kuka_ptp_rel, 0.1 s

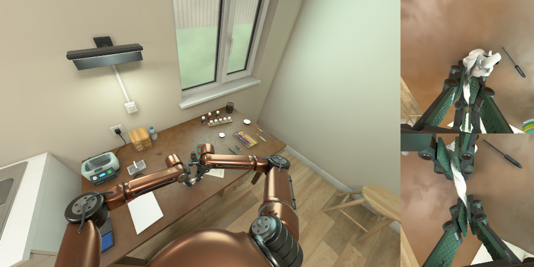R joints 38 67 -40 124 77 -80 -28, 512 -260 773, 3 25 -97, 100 -8 1, 2. L joints 90 16 -86 89 89 -63 -20, 516 -199 772, -9 -24 -97, 94 -35 0, 10. Torso joints 321. Camera 135 -44 1625, 61 -38 -70, -53 -85 0

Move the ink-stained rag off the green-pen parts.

R: PTP_REL {A1 -0.46, A2 0.84, A3 0.49, A4 0.22, A5 0.55, A6 0.26, A7 -0.49}
R: GRIP(1.1)
L: GRIP(9.9)
